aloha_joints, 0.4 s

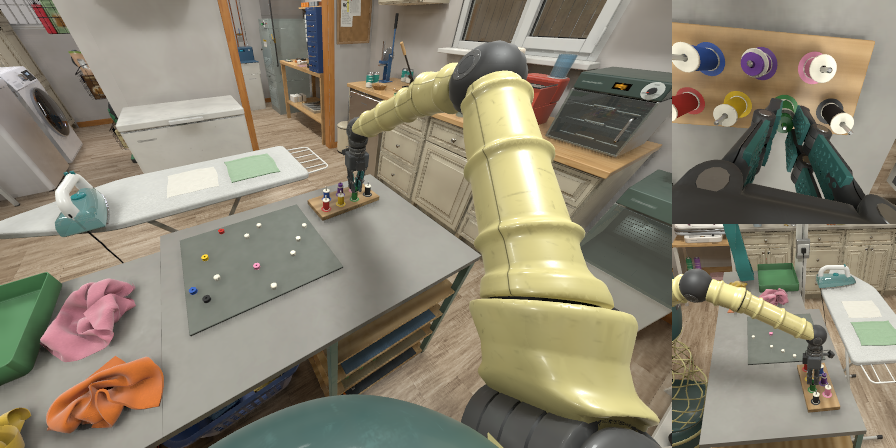R joints 123 27 18 70 -35 -59 9, 910 -427 92, 1 0 -100, -5 -100 0, 16. Torso joints 568. Base. Camera 129 -32 626, 71 -28 -65, -37 -93 0
[2.148, 0.478, 0.308, 1.214, -0.611, -1.032, 0.159, 0.14, 0.568, 0.000, 0.000, 0.000]

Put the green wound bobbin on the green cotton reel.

[2.147, 0.479, 0.309, 1.212, -0.611, -1.034, 0.157, 0.30, 0.568, 0.000, 0.000, 0.000]
